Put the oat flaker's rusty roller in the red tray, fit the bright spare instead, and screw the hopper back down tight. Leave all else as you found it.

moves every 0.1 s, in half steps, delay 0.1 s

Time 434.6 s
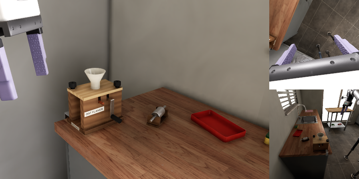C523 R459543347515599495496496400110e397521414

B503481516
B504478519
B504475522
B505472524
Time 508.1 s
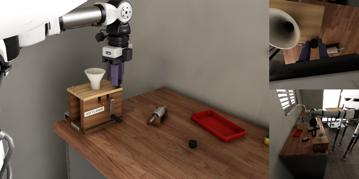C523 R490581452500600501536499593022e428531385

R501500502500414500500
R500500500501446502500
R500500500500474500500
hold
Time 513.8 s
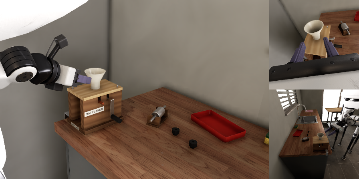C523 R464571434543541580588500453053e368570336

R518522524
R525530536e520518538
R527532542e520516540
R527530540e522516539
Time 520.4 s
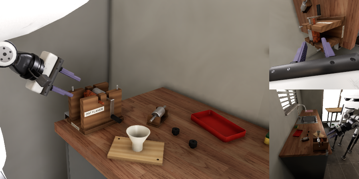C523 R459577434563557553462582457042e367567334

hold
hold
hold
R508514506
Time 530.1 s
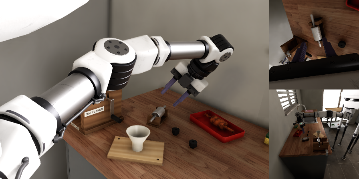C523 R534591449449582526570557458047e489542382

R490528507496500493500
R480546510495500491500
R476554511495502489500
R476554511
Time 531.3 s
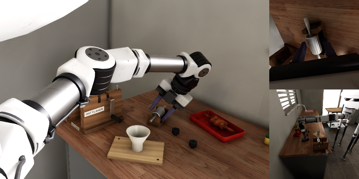C523 R526609453456587523574550455047e478548388

R498502501500500500460
hold
R500500500500500500460
hold
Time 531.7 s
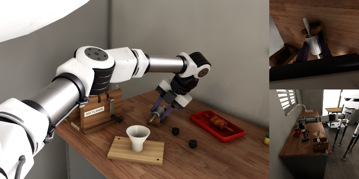C523 R526609453456587523574550455032e478548388

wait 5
R500478500
R496456501501502502500
R484430501503518503500
R466416500504538507500
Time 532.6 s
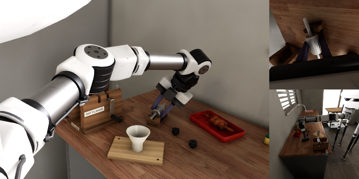C523 R526605453456587523574550455032e478546387

R448406501509560510500e386420503
R437406498512574511500e358420492
R430410496514580512500e340448487
R432416495516578510500e336482482
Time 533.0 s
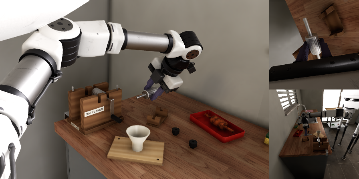C523 R516588454464582545548557434032e456531388

R430428496514576506500e332512475
R425440495516574506500e332512456
R423454494518572503500e337512438
R422470490516570499500
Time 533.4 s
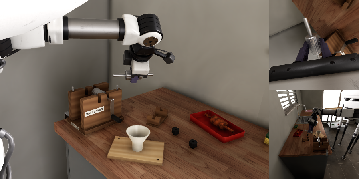C523 R501572453492574567504567426032e421530382

R424486489514568498500
R423502488513566496500
R427516486513566494500
R430528483512564492500
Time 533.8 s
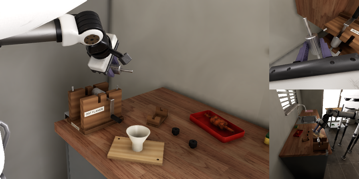C523 R486569450527566570470575441032e390538365

R439536485510556493500
R450542488508546493500
R471542492505528494500
R487538498501512498500
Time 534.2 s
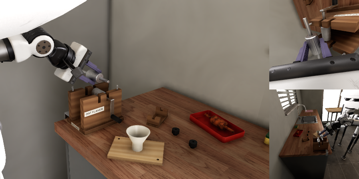C523 R473575447556559558454581463032e375556351

R498524499
hold
hold
hold
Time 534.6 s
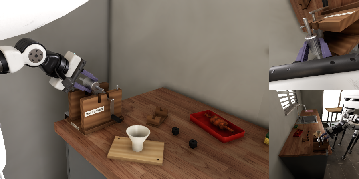C523 R471581447560558555453581466032e374562349

R502510499502498499500
R502522499504498499500
R502528499
R500526500
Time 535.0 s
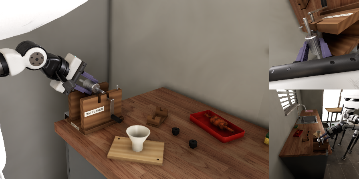C523 R471583447560557556453582466032e373563349

R500526500
R499528498
R502532499
R501528502
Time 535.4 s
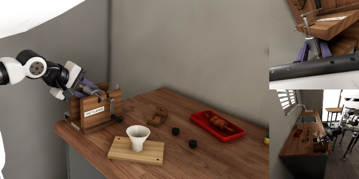C523 R471589446560557557454582467032e373566348

R502516501
hold
hold
R501506502501500504510
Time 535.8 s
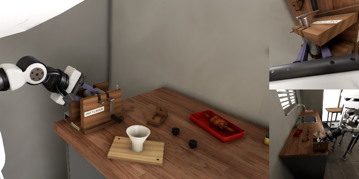C523 R471592446561556557455583466032e373568347

R501502502501500504511
R502500501
hold
hold
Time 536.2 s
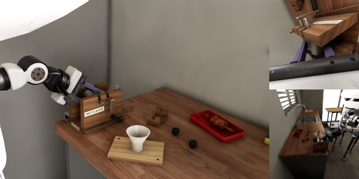C523 R472592446560556557454582467043e373568348

R496500499
R486492489
R477482478
R465472467
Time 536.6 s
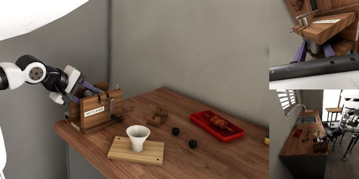C523 R470591445560557557454582467043e373567347

R460468458496498495510
R459476441481494479500
R465490425466488462500
R491496409454484451500
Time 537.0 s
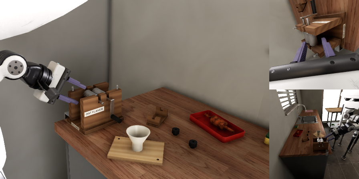C523 R462585435563556554463583458043e368567336

R521502398445484448500
R554514402436484446500
R576530419430484448500e500522487
R590542438427486453500
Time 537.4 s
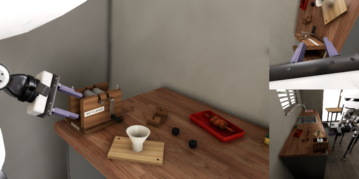C523 R467587415577549541499565424053e364575323

R594548453429490459500
R589546463436492467500
R574540469444494475500
R553528476457496482500
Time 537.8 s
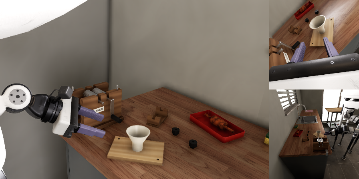C523 R486596405587543524517519403053e367579329

R535518485471498488500
R517508493486500496500
R507504496496500499500
hold
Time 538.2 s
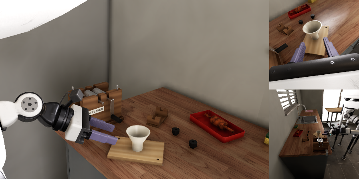C523 R492600402590541518519500402053e369581334

hold
R514508504
R529520508
R543530510
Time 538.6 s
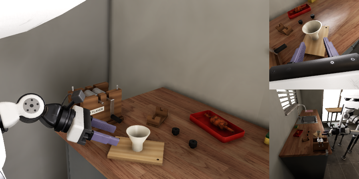C523 R494601402590541518520500402053e369581335

R548534513
R548530513
R545526510
R538518507
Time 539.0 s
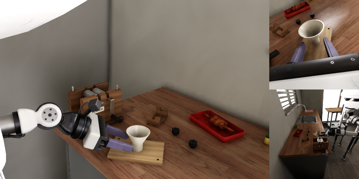C523 R504607405590541517519500402053e374581344

R529514506500498500500
R516508504
hold
hold
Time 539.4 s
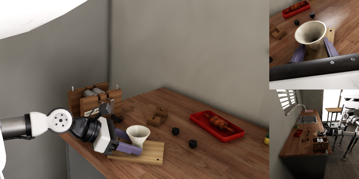C523 R509610406589541518520500402053e377580350

R500500500500500500460
R500500500500500500460
R500500500500500500460
R500500500500500500460
R500500500500500500466
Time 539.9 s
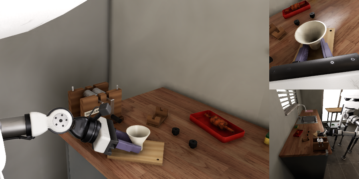C523 R509610406589541518520500402031e377580350

hold
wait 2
R500482500
R500460500
R495436506500492500500
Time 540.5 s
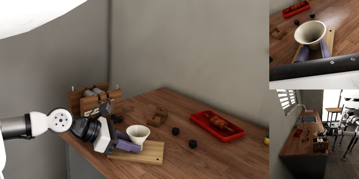C523 R509609406589541518520500402030e377579350

R489420512502482499500
R482406516502472499500e488370493
R478400517500468500500e486412481
R469398528499462498500e489474478
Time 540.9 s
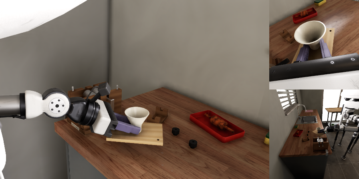C523 R506593408587541529531500405030e375560351

R459404544499458498500
R447418562501456498500
R439442575501456498500
R430462588499458498500
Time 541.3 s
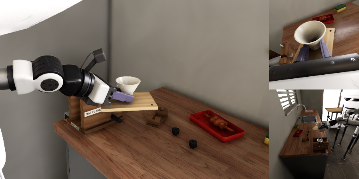C523 R499574416575541552556500417030e373556347

R428476593500460500500e501502504
R427488591500462500500e505508509
R426498589500462500500e505512511
R435512576500468500500e505518511
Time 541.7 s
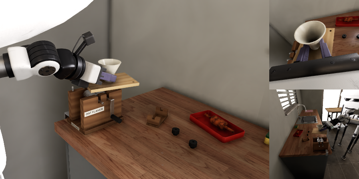C523 R484568435557541571578500437030e373557348

R449526559500474500500
R470530534500484500500
R488532514
R498522501
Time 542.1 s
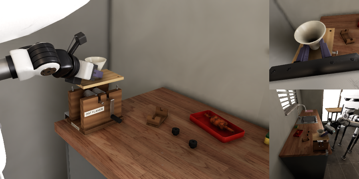C523 R474572448543541580588500453030e374562350

hold
hold
hold
R500504500
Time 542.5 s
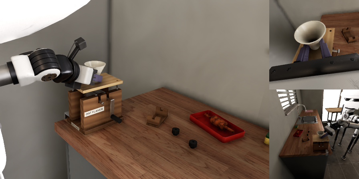C523 R473575448543541581588500453030e374564350

R500508500502500499500
R500510500
R499510498
R499512498
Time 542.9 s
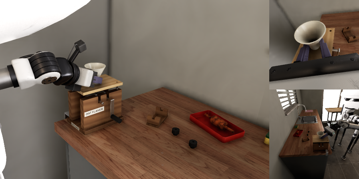C523 R473577448543540581588500453030e374566350

R500516500
R500524500
R500530500497498497500e499516496
hold
